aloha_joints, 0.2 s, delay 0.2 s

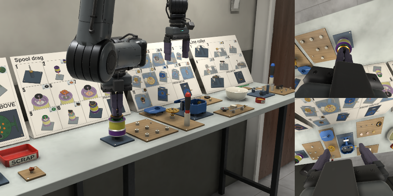R joints 84 62 -110 115 -67 -13 141, 379 -320 1033, 0 0 -100, 0 -100 0, 94. L joints -4 16 -58 107 70 -95 145, 257 85 904, 0 0 -100, 42 91 0, 7. Torso joints 619. Camera -637 734 1254, 72 -64 -27, -66 -75 0
[-0.072, 0.275, -1.008, 1.873, 1.215, -1.663, 2.526, 0.07, 1.462, 1.077, -1.927, 2.002, -1.176, -0.230, 2.459, 1.00, 0.619]

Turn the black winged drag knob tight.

[-0.094, 0.273, -0.981, 1.884, 1.120, -1.652, 2.353, 0.00, 1.463, 1.078, -1.927, 2.002, -1.177, -0.230, 2.458, 1.00, 0.619]
